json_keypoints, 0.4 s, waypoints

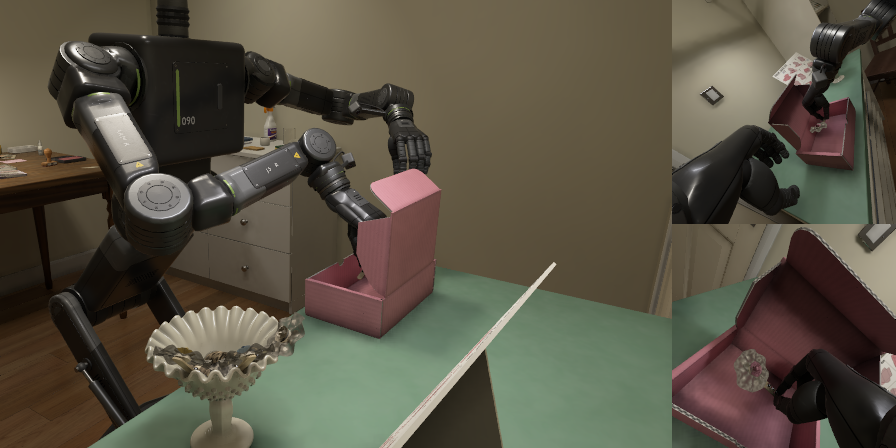R 481 -3 869, 6 -1 -100, 100 0 6, 0, tips 15 39 124, 16 56 125, 6 45 63, -10 43 56, -22 42 51. L 437 235 981, 19 -24 -95, -60 74 -31, 40, tips 15 -19 124, 21 -75 125, 4 -74 125, -12 -75 122, -28 -77 109. Base. Camera 883 -808 1209, -48 83 -29, 86 51 3
{"right": {"points": [473.9, -1.9, 988.6, 470.7, -2.6, 868.2, 490.7, -2.7, 869.3], "thumb": [15.3, 39.4, 124.0], "index": [16.3, 55.6, 125.1], "middle": [6.1, 45.4, 63.0], "ring": [-10.0, 42.8, 55.6], "little": [-22.1, 42.2, 50.6]}, "left": {"points": [413.8, 263.3, 1095.5, 419.1, 257.0, 972.1, 454.8, 212.7, 990.4], "thumb": [14.7, -19.4, 124.1], "index": [20.7, -74.6, 125.3], "middle": [4.2, -73.9, 125.3], "ring": [-12.0, -74.9, 121.7], "little": [-27.9, -76.7, 109.4]}, "base": [0.0, 0.0, 0.000]}

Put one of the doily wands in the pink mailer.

{"right": {"points": [505.2, 2.9, 946.6, 507.5, 5.5, 826.2, 527.3, 6.6, 828.3], "thumb": [16.2, 48.8, 120.6], "index": [18.0, 46.4, 121.6], "middle": [6.1, 45.3, 62.8], "ring": [-10.2, 43.0, 55.5], "little": [-21.8, 42.2, 50.5]}, "left": {"points": [413.4, 262.4, 1095.8, 418.7, 256.4, 972.4, 454.6, 211.7, 990.7], "thumb": [14.4, -18.5, 124.2], "index": [20.6, -73.9, 125.4], "middle": [4.1, -74.6, 125.3], "ring": [-12.0, -74.7, 121.6], "little": [-27.9, -76.6, 109.4]}, "base": [0.2, 0.2, 0.000]}
